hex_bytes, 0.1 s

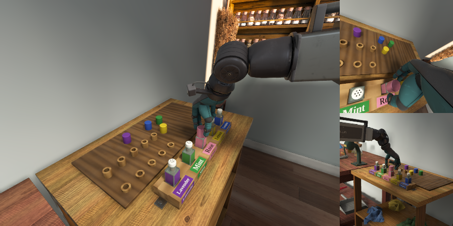R 96 273 417, 4 99 -15, -24 15 96, 42, tips 15 19 122, 23 76 123, 7 76 122, -9 31 78, -18 32 70. Camera 367, -1 46 89, 100 2 0

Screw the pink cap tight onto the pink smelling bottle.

7F680C7FD7FE80584F9358018188008007E48008007F380D800800800800800800
